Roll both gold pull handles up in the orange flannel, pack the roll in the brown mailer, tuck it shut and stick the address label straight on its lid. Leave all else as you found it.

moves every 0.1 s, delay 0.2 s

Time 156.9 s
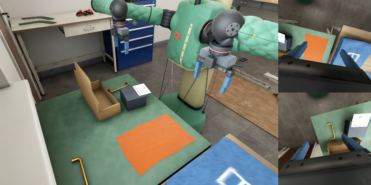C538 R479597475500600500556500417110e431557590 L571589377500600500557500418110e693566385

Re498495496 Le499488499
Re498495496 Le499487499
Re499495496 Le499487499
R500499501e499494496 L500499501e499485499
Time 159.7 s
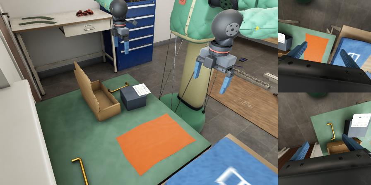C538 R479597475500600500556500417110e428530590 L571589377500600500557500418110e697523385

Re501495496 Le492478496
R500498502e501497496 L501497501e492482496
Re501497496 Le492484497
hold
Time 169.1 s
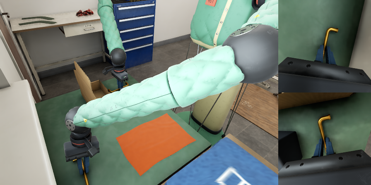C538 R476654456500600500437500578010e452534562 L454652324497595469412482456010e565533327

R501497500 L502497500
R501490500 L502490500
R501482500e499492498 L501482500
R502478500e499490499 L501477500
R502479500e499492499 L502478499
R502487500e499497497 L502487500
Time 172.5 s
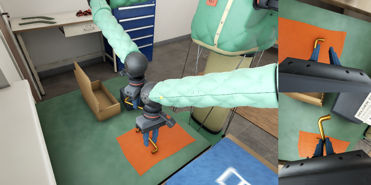C538 R503628383500600501553499585010e453535497 L517640345500598480416489448030e609521302

R520521456499522500500e524524453 L497487456507500500500e517498496
R518525459499519501500e526527457 L498488457507500500500e514502497
R516530465499515500500e526529463 L499492457507500500500e511506498
R510529479499509500500 L498504462506500500500e502513500
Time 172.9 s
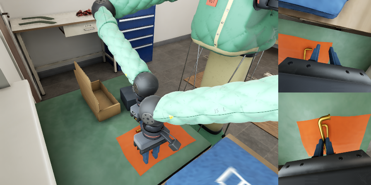C538 R512638363500600500578500562010e462544476 L515636325500600492415495447030e621518298

R503525492499503500514 L496515473504500500500e493517502
R499514500 L488519501e479517505
L479519528500500500500e465517509
R499497502 L475519540e459518512
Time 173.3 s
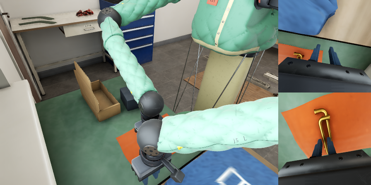C538 R516650354500600500585499553024e469553465 L514640311500600500416500446030e625521297

R499495502500499501506 L479520536e461520513
R490489503 L489516524e475517509
R477478504500500500500 L496504508
R466482507
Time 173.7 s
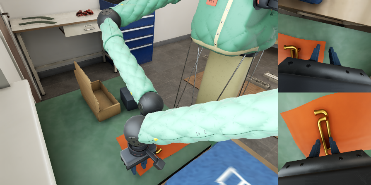C538 R515649355500600500584500554030e469554465 L504649325501600500415500447030e612527301

R459492509
R457499509
R455503509
R459509508e498505507
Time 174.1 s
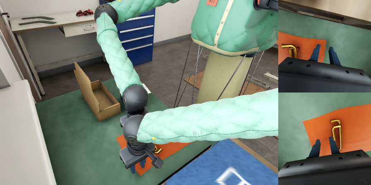C538 R500644357500600500584500554030e465550472 L504649326500600500415500447030e610528302

R466513507e501508503
R480509504e502506501
R493502503e503506497
Re504506494
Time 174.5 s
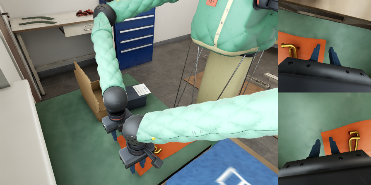C538 R483649360501600500584499554030e462550477 L504649326500600500415500447030e610528302

hold
R500499501
hold
R500499502 L500498502
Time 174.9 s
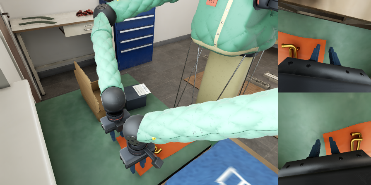C538 R482649360500600500584500554030e462551478 L504649326500600500415500447030e610527302

L500497503
hold
hold
hold
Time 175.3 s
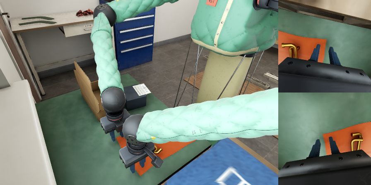C538 R482649360500600500584500554030e462551478 L504649326500600500415500447030e610527302

R501503502 L501503501
R503512502 L502512501
R503515502 L503515501
R502509501 L502508501
R501503501 L500503501
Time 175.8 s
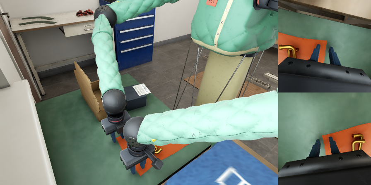C538 R483653360500600500584500554030e463552478 L504653326500600500415500447030e610529302

R501503501
hold
hold
R501502501499500500470 L501502501500500500470
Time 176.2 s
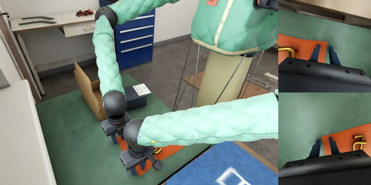C538 R483654360500600500584500554029e463554478 L504654326500600500415500447030e609531302

hold
hold
hold
R500502501
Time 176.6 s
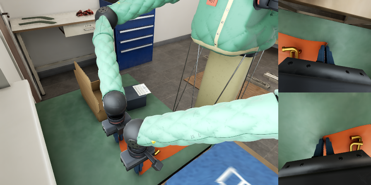C538 R483654360500600500584500554003e463554478 L505654326501600500415501447003e609531302

R500501501
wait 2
R503490503 L504490503
R507478506 L508478506
R515467510 L515468511
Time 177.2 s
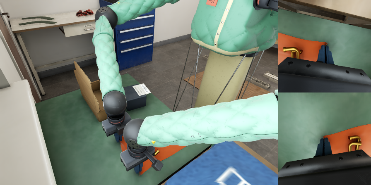C538 R483653361500600500584500554002e463554478 L505653327501600500415500447003e610530302

R523465516e494485505 L522465515e516484494
R530473520 L529473519e516488495
R533482522 L532482522500500500500e519494495
R535496523501501500500 L535496523e517500496
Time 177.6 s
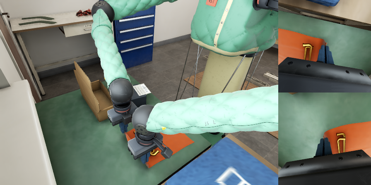C538 R491641365500600499584501554002e460548482 L512641331500600500415499447003e617524299

R534505521 L533506521500501500500
R528511518 L527511518
R519511513500500500528 L520510513500500500528
R510507508 L511506508
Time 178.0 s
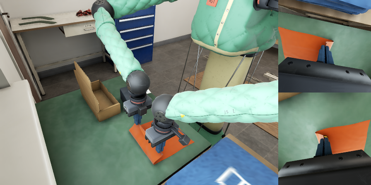C538 R505640374500600500585500553002e458547485 L526641340499600499415499447003e627522297

hold
hold
hold
R501499501
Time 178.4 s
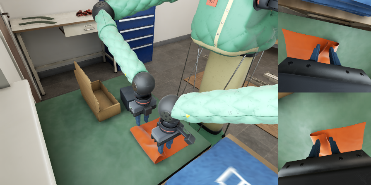C538 R509643377499600500585501553030e459550486 L530643342499600500415499447031e630524297

hold
hold
R503497503 L503497503
R516493511 L516493512
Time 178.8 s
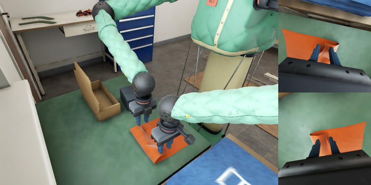C538 R509643376499600500585500553030e459550486 L530643342499600500415499447031e630524297

R530489520e499499503 L530489521e514497497
R538495526e501503501 L539495526e517499498
R540504527e503510500 L540503527e516506498
R541510527e504515499 L541510527e515511499
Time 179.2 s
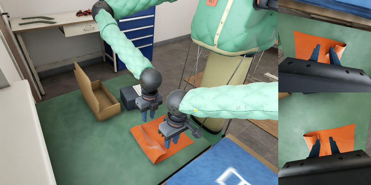C538 R518640382499600500585501553030e458549487 L539641348499600499415499447031e635523296

R541511527e505516498 L540511527e515512499
R537516525e506519498 L536516525e511514500
R531519521e507520498 L531519522e506515501
R519513513 L519513514
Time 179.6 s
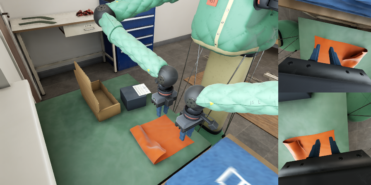C538 R535645394499600500585501553030e459554488 L556645359499600499415499447031e644526295

hold
hold
hold
hold
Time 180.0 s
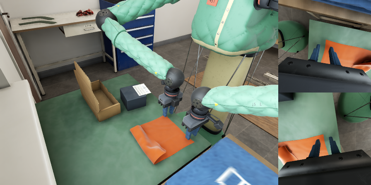C538 R542650398499600500585501553030e461559487 L563650364499600499415499447031e646530295

hold
R501498501
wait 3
R499503500 L499503499
R498511497 L498511496
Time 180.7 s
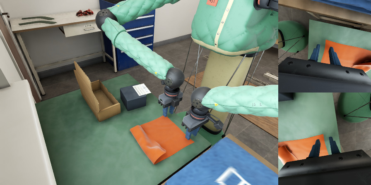C538 R542650398499600500585500553030e461559487 L563650364499600500415499447031e646530295

R498514497 L498513496
R500509499 L499507498
R500504501 L500505500
R500504501 L501503500
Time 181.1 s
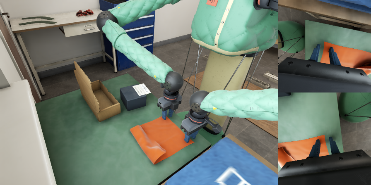C538 R541654396499600500585501553030e462561487 L562654362499600500415499447030e645531296

R500503501500500499470 L501502500501500499470
hold
R500502501
L501502501
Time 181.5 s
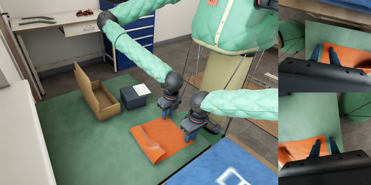C538 R541654396499600499585501553030e462561486 L562654362499600500415499447030e645531296

L502501502
R501501502 L502501502500500500500
hold
hold
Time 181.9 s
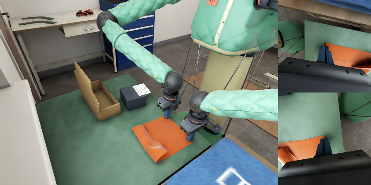C538 R541654396500600499585501553002e462561487 L562654362499600500415499447003e645531295

L501501501
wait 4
R500499502 L501499501
R499488501 L499488500
R496473499 L495474498
R490462495 L490462495
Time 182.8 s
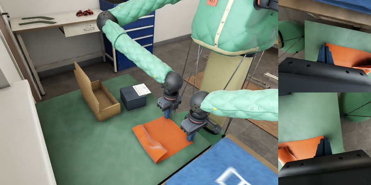C538 R541654396500600500585500553002e462561487 L562654362499600500415499447003e646531296

R485458492 L485457493e498478499
R479460489 L480460489
R474464486e494475499 L475464485
R471467483e495476498 L471468482500500499500
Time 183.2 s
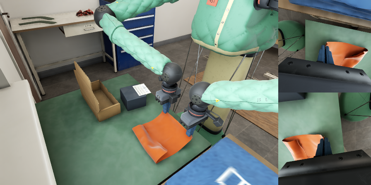C538 R537640393500600500585500553002e459553488 L558640359499600500415499447003e648524295

R469470481 L469471481
R466478479 L465478480
R464488479 L464488479e474493502
R462497478 L463497478
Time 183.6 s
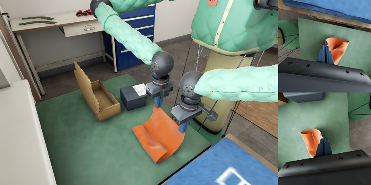C538 R524625386500600500585500553002e456542488 L546626352500600500415500447003e644516295

R461504477 L461504477
R462512477 L463512477
R465517479e506508486 L466517479e466511505
R470525482 L469524482
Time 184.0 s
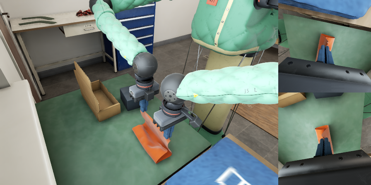C538 R508624375500600500585500553002e456540487 L529624341500600500415501447003e634515296

R473532485 L473531484
R479538488 L480537488
R484540491 L485539491e473524508
R490535495 L491535495499500500500
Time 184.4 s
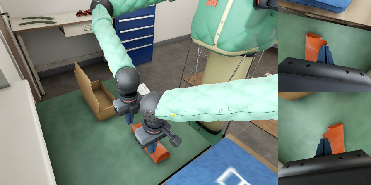C538 R494635367500600500585499553002e459545484 L515635333501600501415501447003e622520298

R495527498500500501528e509516490 L495527498499500500528
R499515500 L499514500
hold
L501498501
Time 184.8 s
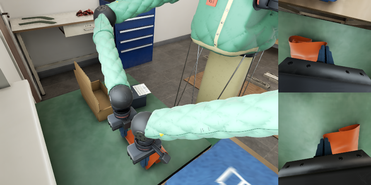C538 R489650363500600500585500553002e462553480 L510650330501600500415501447003e614528300

hold
hold
hold
hold
